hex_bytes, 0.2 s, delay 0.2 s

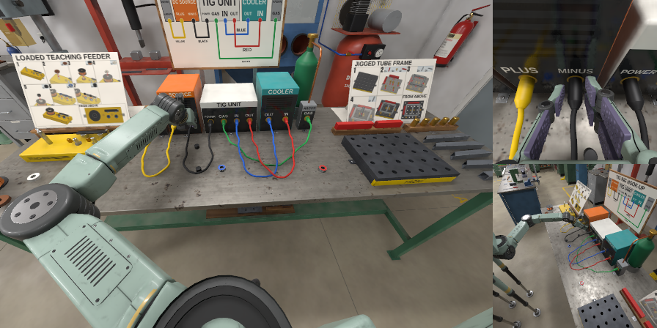R -250 421 688, -6 67 74, 100 -1 8, 30. Base. Camera 501, 0 70 72, 100 0 0

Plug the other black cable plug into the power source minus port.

8407FA67D800800800807800800800
